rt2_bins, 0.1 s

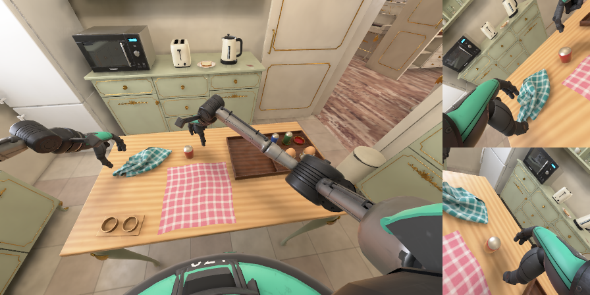R 563 21 124, -1 0 -100, 90 45 -1, 72, tips 15 3 125, 24 90 125, 6 90 125, -10 40 66, -22 39 60. L 483 323 144, 0 -1 -100, -98 19 0, 62, tips 15 -8 125, 24 -85 125, 7 -85 125, -10 -40 66, -21 -39 59. Base. Head -8 46. Camera 90 -11 565, 67 -10 -74, -14 -99 0

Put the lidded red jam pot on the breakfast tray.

0 131 140 122 128 127 131 64 128 128 128 128 128 128 128 128 128 128 128 128 128 128 128 128 128 128 128 128 128 91 128 128 128 128 128 128 128 128 128 128 128 128 128 128 128 128 128 128 128 128
